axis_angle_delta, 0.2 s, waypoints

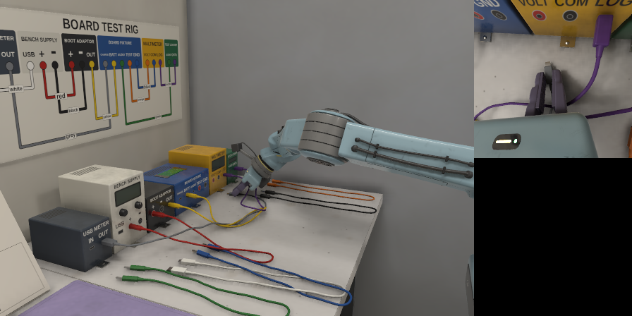R 769 -228 15, 68 20 -71, 28 -96 0, 11. Base. Camera 279 797 393, 42 -88 -24, -90 -43 0

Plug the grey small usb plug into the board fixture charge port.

position: -1.7 -0.5 0.7; gripper: 0.0
base: 0.0 0.0 0.0
